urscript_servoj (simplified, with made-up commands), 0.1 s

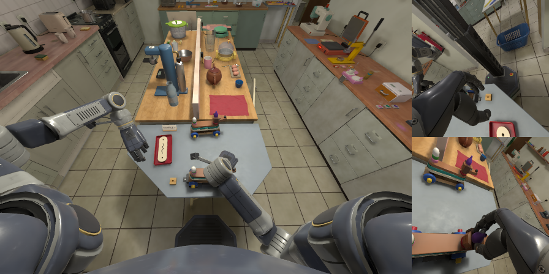R joints 63 0 -108 113 -35 -98 63, 367 -75 190, 0 0 -100, 88 -47 0, 20, tips 9 27 124, 26 60 126, 6 65 125, -9 41 58, -22 41 52. L joints 53 85 -107 71 118 -97 -133, 406 303 242, 0 -1 -100, 86 52 -1, 45, tips 15 -17 124, 24 -77 126, 6 -77 125, -10 -40 66, -21 -39 59. Torso joints 763. Base. Head 0 54. Camera 106 2 794, 58 0 -82, 0 -100 0
right: servoj([1.1048, 0.0044, -1.8809, 1.9675, -0.6140, -1.7123, 1.0953])
right: rq_move(201)
right: set_thumb([0.009, 0.027, 0.124])
right: set_index([0.026, 0.060, 0.126])
right: set_middle([0.006, 0.065, 0.125])
right: set_ring([-0.009, 0.041, 0.058])
right: set_little([-0.022, 0.041, 0.052])
left: servoj([0.9242, 1.4790, -1.8675, 1.2430, 2.0663, -1.6948, -2.3164])
left: rq_move(136)
left: set_thumb([0.015, -0.017, 0.124])
left: set_index([0.024, -0.077, 0.126])
left: set_middle([0.006, -0.077, 0.125])
left: set_ring([-0.010, -0.040, 0.066])
left: set_little([-0.021, -0.039, 0.059])
set_torso([0.763])
set_base([0.000, 0.000, 0.0000])
set_head([-0.0011, 0.9507])

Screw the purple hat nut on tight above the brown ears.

right: servoj([1.1090, -0.0193, -1.8713, 1.9790, -0.6341, -1.7166, 1.0686])
right: rq_move(185)
right: set_thumb([0.010, 0.024, 0.124])
right: set_index([0.026, 0.064, 0.126])
right: set_middle([0.006, 0.069, 0.125])
left: rq_move(135)
left: set_ring([-0.010, -0.040, 0.065])
set_head([-0.0023, 0.9493])
